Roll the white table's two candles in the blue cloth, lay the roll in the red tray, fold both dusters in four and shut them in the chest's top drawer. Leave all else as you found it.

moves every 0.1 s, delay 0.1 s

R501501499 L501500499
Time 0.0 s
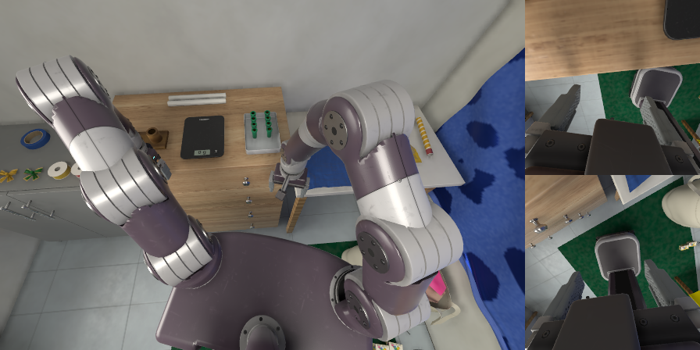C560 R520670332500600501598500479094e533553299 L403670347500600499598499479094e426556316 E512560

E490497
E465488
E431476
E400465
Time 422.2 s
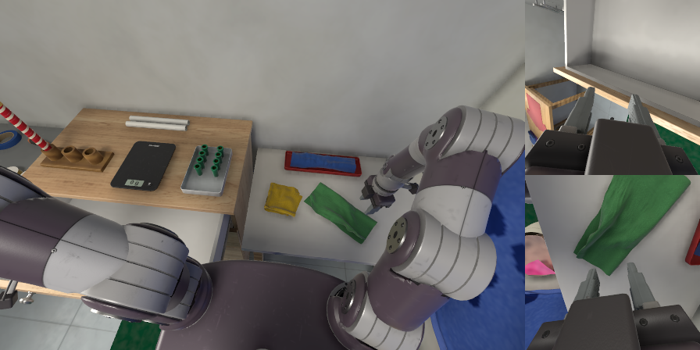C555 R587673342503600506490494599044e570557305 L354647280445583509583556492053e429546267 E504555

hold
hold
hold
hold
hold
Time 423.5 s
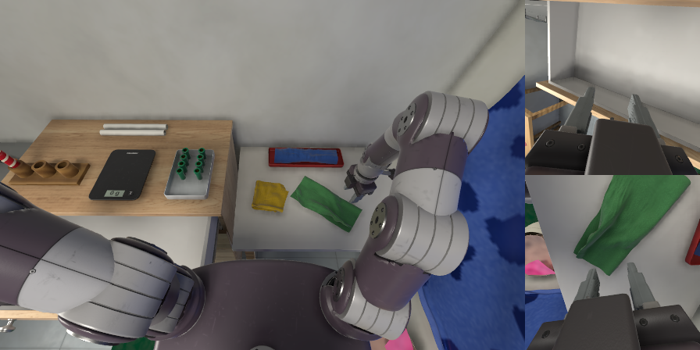C555 R579673348502600506483494598044e565557310 L361645286456589511590544501053e430543266 E500555

Le471475509
Le471475509
Le471475509
Le471475509
Le471475509
R501501500 Le471475509
Le471475509
Le471475509
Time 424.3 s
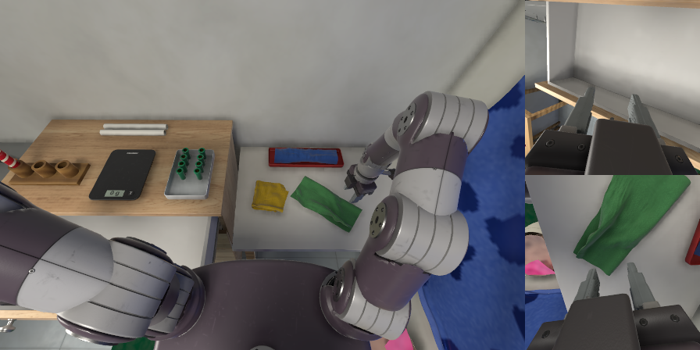C555 R579673348502600506483494598044e565557310 L361645286456589512590544501053e430543266 E500555

Le471475509
R500501499 Le471475509
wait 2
R500501499501500500507e500499498 L512498513502500497500e504494503
L524496526503500494500
R501501500500500500500 L530495531503500492500
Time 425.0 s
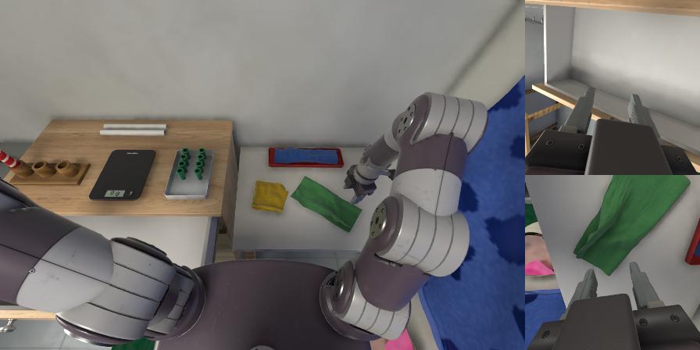C555 R579673348502600507483493598051e565558310 L365645291460591513591540502053e432541267 E500555

L532495531502501492500
L533495530502501493500
L534495529503501493500
L536496527503502493500
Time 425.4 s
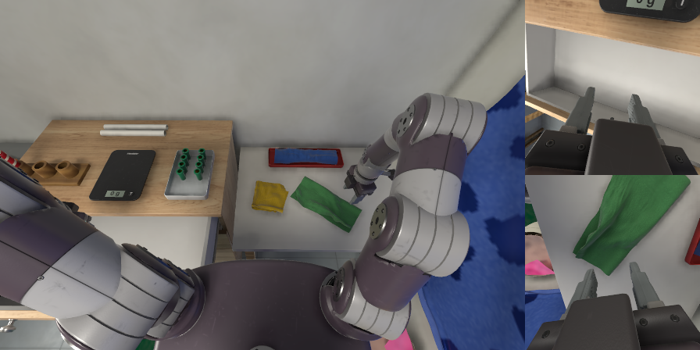C555 R579673348502600507483494598051e565558310 L377642302468593515595532503053e437540268 E500555

L538495527502502493500
L540495528502502493500
L542495528502503493500
L544495528502504493500
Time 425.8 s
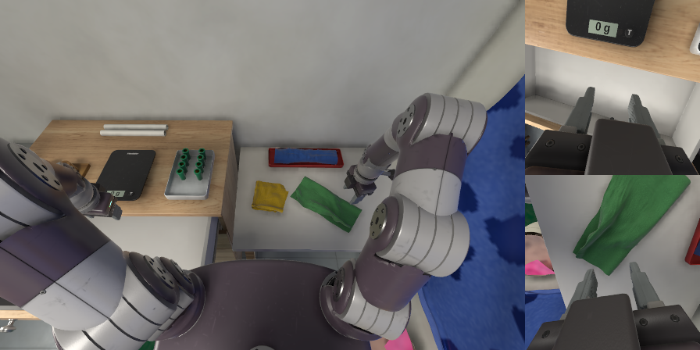C555 R579673348502600507483494598051e565558310 L395640316478596519597522501053e443538268 E500555

L545494527501504493500
L546495525501504493500
L548496523501504493500
L550496520500504494500
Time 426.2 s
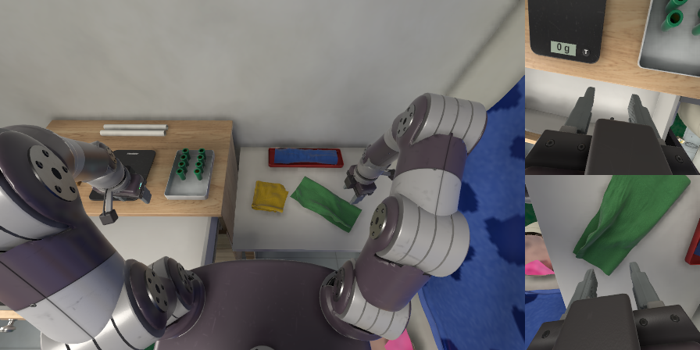C555 R579673348502600507483494598051e565558310 L415637327487597520599514495053e447537268 E500555

L551497517500504494500
L552498513500505494500
L553500509500505495500
L554503506501505495500
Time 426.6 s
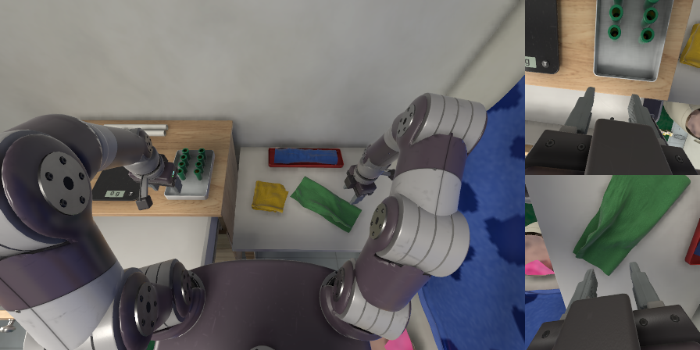C555 R579673348502600507483494598051e565558310 L436636333494598520599508489053e450537268 E500555

R499501499500499500500 L556505504501505495500
R498504502499496501500 L557506503500506495500
R497507504499493501500 L558508503499506495500
R496509506499491501500 L559510503499506495500
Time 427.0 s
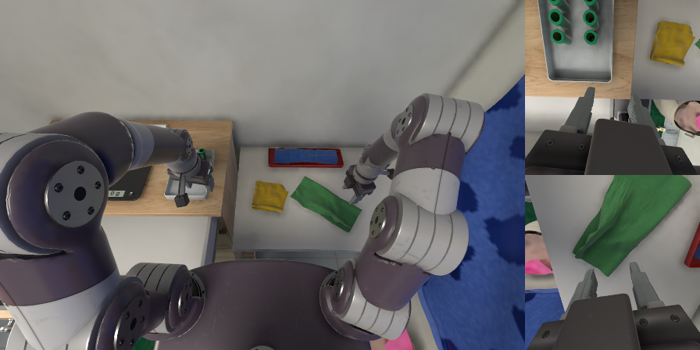C555 R578675349501600506478495597051e565559311 L460638335500598520598503482053e453537271 E500555

R495509506498490502500 L559511502499507496500
R495509506498490502500 L557512501499507496500
R495510506498490502500 L556513502499507496500
R495510507498489502500 L553514503500507497500
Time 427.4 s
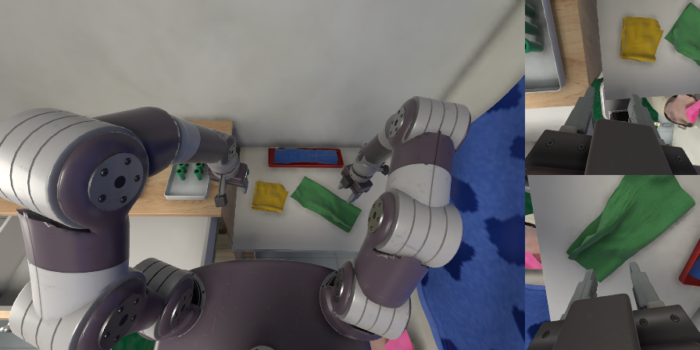C555 R576679352498600502464497593051e565564315 L484643336506598518596499473053e460540279 E500555

R495511507498488502500 L552517502500507497500
R495511507498488502500 L551520502500507497500
R494511507498488503500 L550522502501507497500
R494511508498488503500 L548524502501507497500
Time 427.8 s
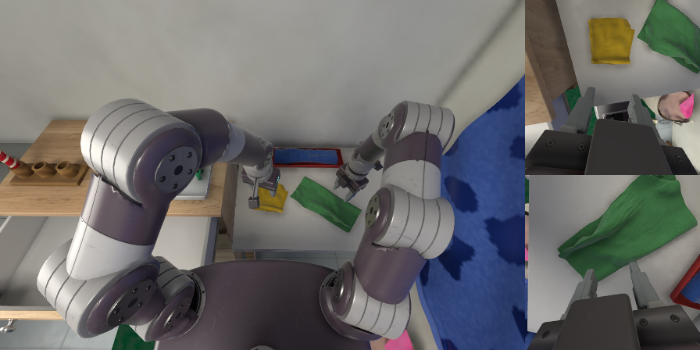C555 R574683355495600498448499585051e565569320 L505651337510598517593497464053e471545287 E500555

R494512507498487502500 L547525502501507497500
R495512507498488502500 L544526502502507497500
R495511507498488502500 L542526503503506498500
R495510507498489502500 L540526503503505498500
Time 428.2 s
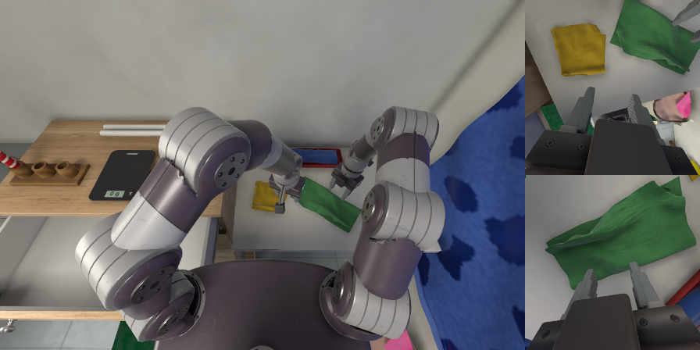C555 R572688358492599494434500576051e565574323 L522660338513598518590496456053e481552293 E500555

R494509506498489502500 L539527504503505497500
R495509506498490502500 L536526506504505496500
R495509506498491502500 L534526507506504496500
R496509505498491502500 L533528509509503496500
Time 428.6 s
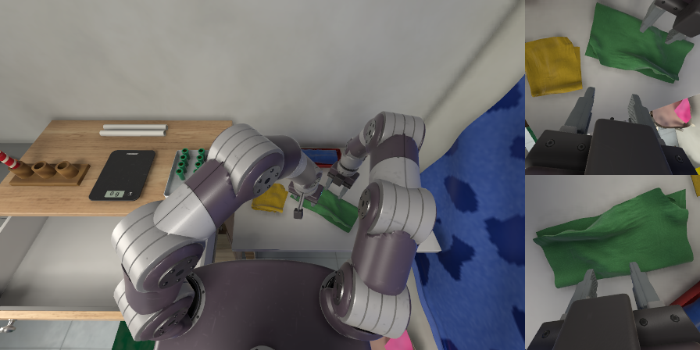C555 R570692361491599488423500564051e564580327 L538671341517596521586496450053e493563297 E500555

R496508504499492501500 L532529510510503495500
R497505502500495501500 L531529510511503494500e519532502
L530529511512503494500
L529530511512503494500
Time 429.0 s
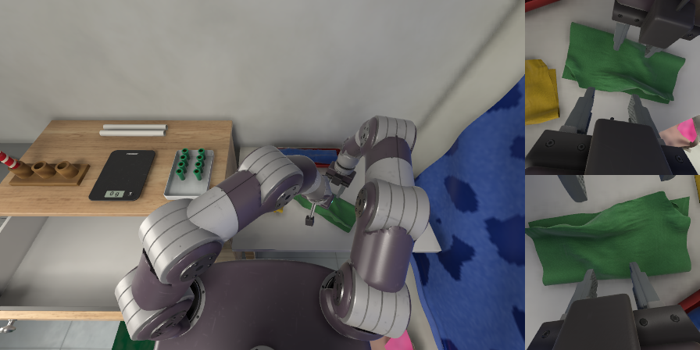C555 R569694363490599486417500556051e564584329 L551684346524591534584498446053e501576299 E500555

L525528511512502494500
L516517507509501495500
hold
hold
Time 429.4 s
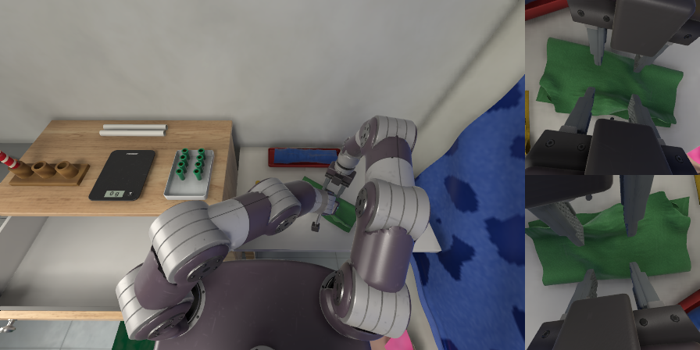C555 R569694363490599486417499556051e564584329 L560693350530584545583501444053e503595295 E500555

hold
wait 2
L499501499
R498500500 L499501498
hold
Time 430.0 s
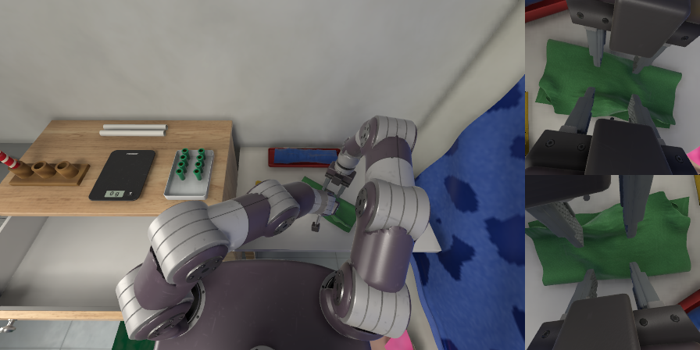C555 R569694363490599486417499556051e564584329 L560693350530584545583500444053e502596295 E500555

R499500499
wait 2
R499508499 L499509499
R500516499 L500517499
R500520498 L500520499
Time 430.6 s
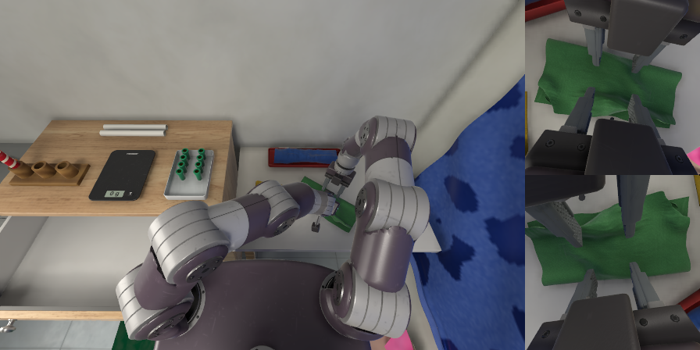C555 R569696363490599486417500556051e564587330 L560695350530584545583500444053e503599295 E500555

R500519498 L501518499e504513503
R499514498 L500514499
R499508499 L499509499
R499506499 L499507499500500500497
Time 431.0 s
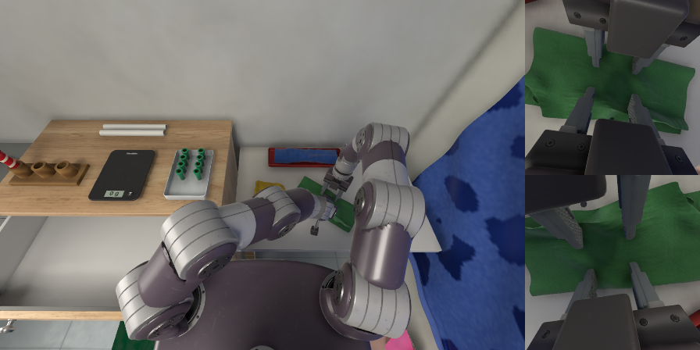C555 R569703363490599486417500556051e564591331 L561702350530584545583500444053e504604296 E500555

R499506499 L499506499
L499504499
hold
hold
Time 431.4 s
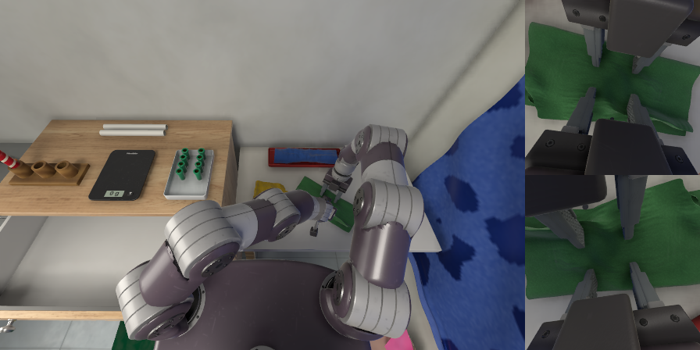C555 R569704363490599486417500556051e565592331 L561703350530584545583500444050e504605296 E500555

hold
L499501499500500500503
L499501499500500500503
hold
L499501499500500500497
hold
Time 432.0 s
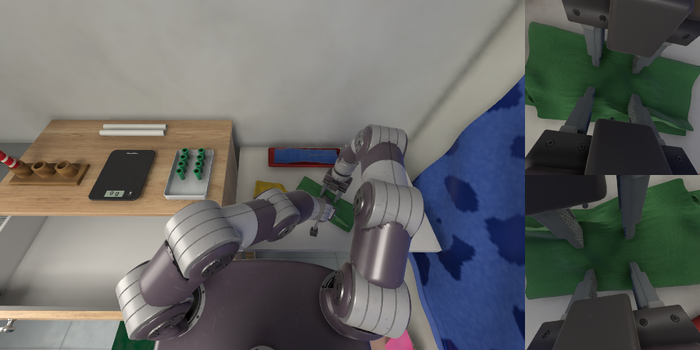C555 R569704363490599486417500556051e565592331 L561703350530584545583500444053e504605296 E500555

L499502499
R500502499500500500494 L499502500500500500496
hold
hold
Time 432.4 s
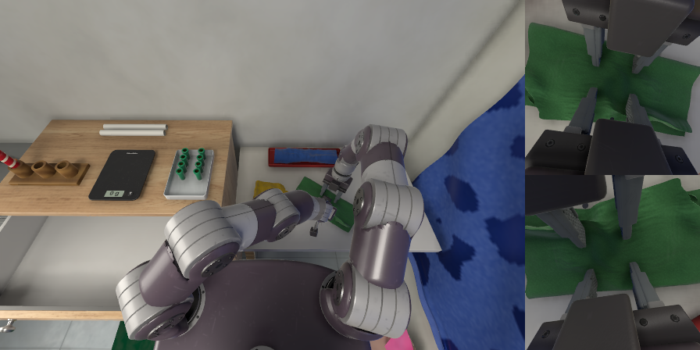C555 R570704363490599486417500557046e565592331 L561704350530584545583500444046e504605296 E500555

hold
R499502499500499500494 L499502499500500500494
hold
R499502499500500500500
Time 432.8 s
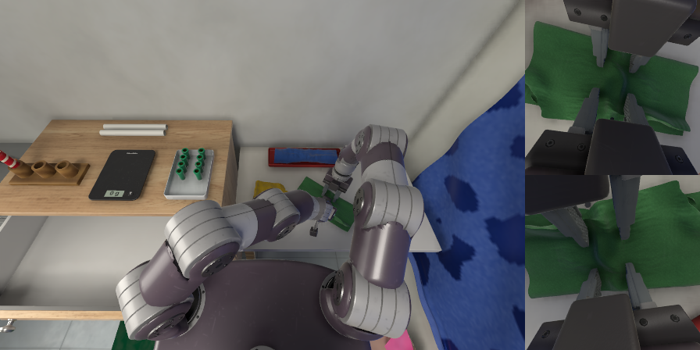C555 R570704363490599486417500556040e565592331 L561704350530584545583500444040e504605296 E500555

R499502499500500500494 L499502499500500500494
hold
hold
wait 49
R499502499500500500492 L499502499500500500492
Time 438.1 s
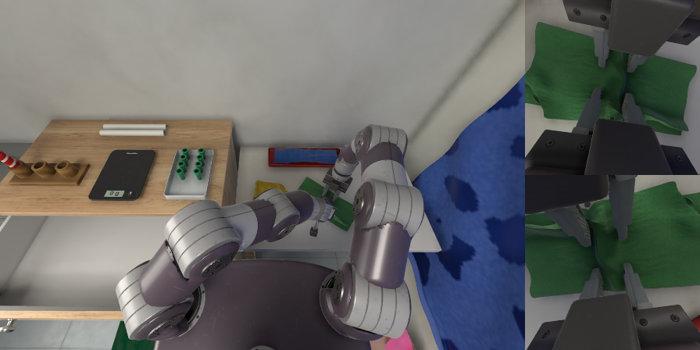C555 R570704363490599486417500556034e565592331 L561703350530584545583500444034e504605296 E500555

hold
hold
hold
R499503499500500500495 L499502499500500500495
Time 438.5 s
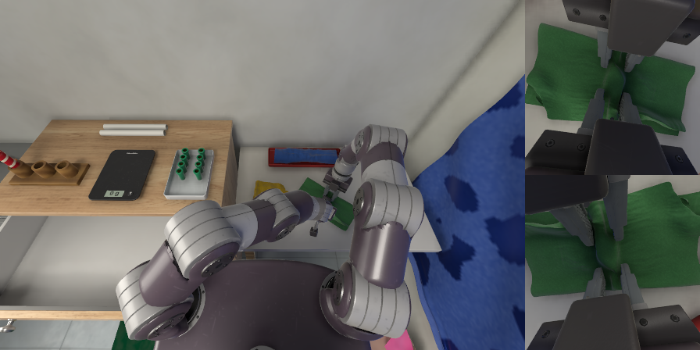C555 R570704363490599486417500556026e565592331 L561703350530584545583500444026e504605296 E500555

hold
hold
R499502499500500500493 L499502500500500500493
hold
